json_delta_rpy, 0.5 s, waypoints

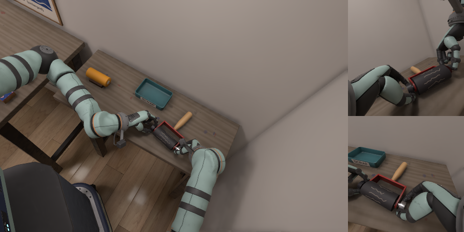R 583 9 844, -49 33 -80, 86 35 -38, 10, tips 13 23 104, 13 55 105, 6 37 59. L 532 124 843, 50 -33 -80, -85 -36 -38, 10, tips 13 -23 104, 13 -55 105, 6 -36 58. Base. Camera 348 -158 1616, 32 34 -89, 89 -44 15

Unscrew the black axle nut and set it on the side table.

{"right": {"position": {"x": -3.7, "y": -2.0, "z": 0.2}, "rotation": {"roll": 19.1, "pitch": -37.4, "yaw": -6.2}, "grip": 0.00, "thumb": {"thumb_x": 0.5, "thumb_y": 9.1, "thumb_z": -1.9}, "index": {"index_x": 1.1, "index_y": -8.2, "index_z": -2.2}, "middle": {"middle_x": 0.0, "middle_y": 0.1, "middle_z": -3.9}}, "left": {"position": {"x": 2.5, "y": 0.8, "z": 1.6}, "rotation": {"roll": -19.0, "pitch": 37.8, "yaw": -6.6}, "grip": 0.00, "thumb": {"thumb_x": 1.0, "thumb_y": -10.0, "thumb_z": -2.1}, "index": {"index_x": 1.8, "index_y": 9.5, "index_z": -2.3}, "middle": {"middle_x": 0.0, "middle_y": 0.0, "middle_z": -4.4}}}
